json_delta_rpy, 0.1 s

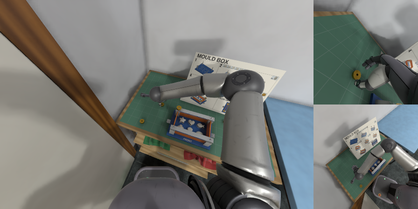R 525 -37 820, 0 0 -100, 88 -47 0, 42, tips 12 12 104, 20 66 105, 6 67 105, -9 34 55. Base. Head 0 54. Camera 124 -1 1351, 58 0 -81, 0 -100 0

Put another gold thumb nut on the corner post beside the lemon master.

{"arm": {"position": {"x": -0.2, "y": 0.3, "z": -7.6}}}
